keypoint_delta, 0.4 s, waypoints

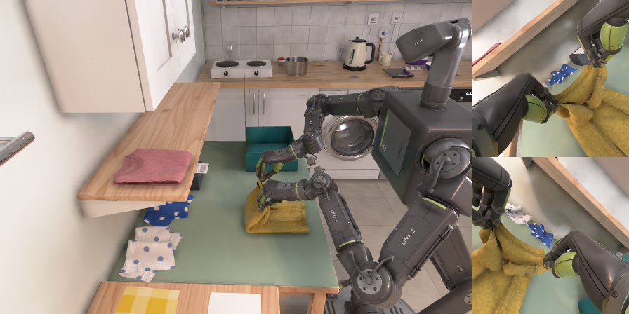R 82 670 973, -44 90 -4, -90 -44 -5, 0, tips 15 40 124, 21 46 124, 6 51 126, -12 47 122, -28 49 109. L 79 674 829, -41 89 20, 84 46 -29, 0, tips 16 -39 123, 22 -50 126, 5 -46 125, -13 -47 122, -27 -49 109. Base. Camera 1625, -1 51 86, 100 3 0

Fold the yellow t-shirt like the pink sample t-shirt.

R544515498482492501483489500t506537479i498480490m499488494r500500500l500501500 L544512498481492500482490499t504467482i496524488m500509494l500500500 B500500500
